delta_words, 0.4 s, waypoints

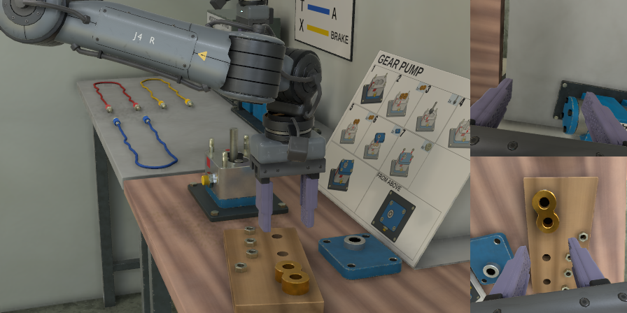R 72 393 933, 0 100 0, -97 0 -25, 53. L 39 285 1625, 0 100 0, -29 0 96, 94. Base. Camera 500, 0 31 95, 100 0 0

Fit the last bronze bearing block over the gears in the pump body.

R right 7 down 29 near 38 cw 1 L right 0 B500500500
